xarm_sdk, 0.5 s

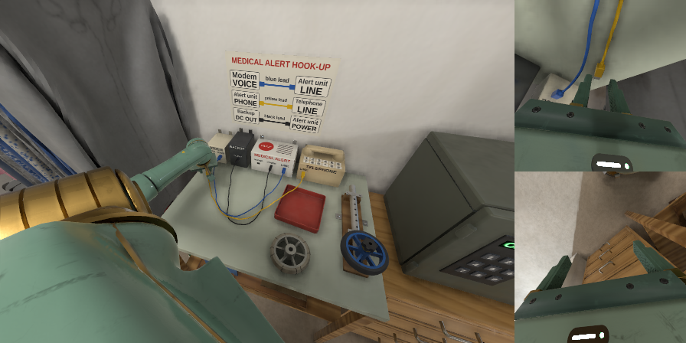R 374 -319 775, 0 0 -100, 0 100 0, 110. L 368 675 842, 22 45 -86, -91 42 0, 30. Base. Head 47 43. Camera 112 60 1411, 50 53 -68, 73 -69 0
right.set_servo_cartesian([374.4, -319.2, 775.1, -180.0, -0.1, 180.0])
right.set_gripper_position(850)
left.set_servo_cartesian([368.3, 675.5, 842.1, -179.8, 30.1, -115.0])
left.set_gripper_position(229)
base.move(0.0, 0.0, 0.0)
head.move(46.5, 42.9)

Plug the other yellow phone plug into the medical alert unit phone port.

right.set_servo_cartesian([374.4, -319.1, 775.1, -180.0, -0.1, 180.0])
left.set_servo_cartesian([372.0, 675.6, 818.0, -179.6, 30.5, -114.5])
left.set_gripper_position(179)
